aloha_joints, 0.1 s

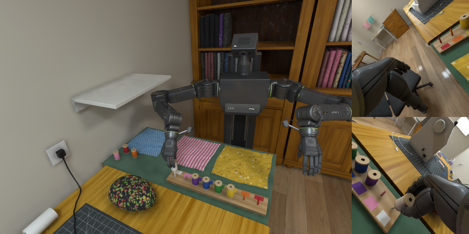R joints 84 62 -83 101 63 -63 44, 585 -296 99, 0 0 -100, 100 1 0, 23, tips 12 17 104, 20 53 105, 5 53 105, -8 36 47, -19 35 42. L joints 76 60 -69 119 57 -81 57, 522 224 124, 0 0 -100, -100 0 0, 81, tips 13 10 103, 18 -89 104, 3 -90 105, -11 -90 102, -24 -88 86. Torso joints 561. Base. Camera 1212 -50 673, -85 -29 -45, -28 96 -9
[1.319, 1.044, -1.201, 2.074, 0.991, -1.405, 0.996, 1.00, 0.013, 0.010, 0.103, 0.018, -0.089, 0.104, 0.003, -0.090, 0.105, -0.011, -0.090, 0.102, -0.024, -0.088, 0.086, 1.467, 1.084, -1.451, 1.759, 1.098, -1.104, 0.760, 0.29, 0.012, 0.017, 0.104, 0.020, 0.053, 0.105, 0.005, 0.053, 0.105, -0.008, 0.036, 0.047, -0.019, 0.035, 0.042, 0.561, 0.000, 0.000, 0.000]

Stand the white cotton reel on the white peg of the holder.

[1.319, 1.044, -1.201, 2.075, 0.991, -1.405, 0.996, 1.00, 0.013, 0.010, 0.103, 0.018, -0.089, 0.104, 0.003, -0.090, 0.105, -0.011, -0.090, 0.102, -0.024, -0.088, 0.086, 1.462, 1.086, -1.452, 1.758, 1.096, -1.098, 0.759, 0.11, 0.014, 0.033, 0.101, 0.019, 0.045, 0.102, 0.005, 0.045, 0.102, -0.008, 0.035, 0.047, -0.018, 0.035, 0.042, 0.561, 0.000, 0.000, 0.000]
